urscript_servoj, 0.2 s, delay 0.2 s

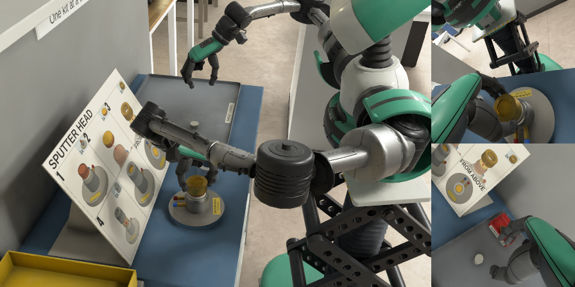R joints 127 78 -105 127 -100 66 -142, 470 -230 1019, 1 0 -100, 96 26 1, 46, tips 15 17 125, 24 77 125, 7 77 125, -10 41 66, -21 39 60. L joints 108 37 -104 81 133 -97 -112, 462 141 942, 0 -1 -100, 90 43 0, 43, tips 19 -18 124, 23 -77 126, 5 -76 125, -10 -43 56, -22 -42 51. Torso joints 221. Base. Camera 417 956 1643, 0 -81 -58, -100 -3 3
servoj([2.2129, 1.3530, -1.8380, 2.2222, -1.7509, 1.1436, -2.4787]) # right
rq_move(133) # right
set_thumb([0.015, 0.017, 0.125]) # right
set_index([0.024, 0.077, 0.125]) # right
set_middle([0.007, 0.077, 0.125]) # right
set_ring([-0.010, 0.041, 0.066]) # right
set_little([-0.021, 0.039, 0.060]) # right
servoj([1.8843, 0.6435, -1.8075, 1.4118, 2.3219, -1.6995, -1.9542]) # left
rq_move(140) # left
set_thumb([0.019, -0.018, 0.124]) # left
set_index([0.023, -0.077, 0.126]) # left
set_middle([0.005, -0.076, 0.125]) # left
set_ring([-0.010, -0.043, 0.056]) # left
set_little([-0.022, -0.042, 0.051]) # left
set_torso([0.221])
set_base([0.000, 0.000, 0.0000])

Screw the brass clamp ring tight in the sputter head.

servoj([2.2133, 1.3513, -1.8376, 2.2228, -1.7511, 1.1444, -2.4766]) # right
set_thumb([0.015, 0.016, 0.125]) # right
set_middle([0.006, 0.077, 0.125]) # right
servoj([1.8727, 0.6328, -1.7931, 1.4001, 2.3090, -1.7246, -1.9847]) # left
rq_move(179) # left
set_thumb([0.011, -0.046, 0.116]) # left
set_index([0.022, -0.062, 0.123]) # left
set_middle([0.006, -0.063, 0.122]) # left
set_base([0.000, 0.000, 0.0004])
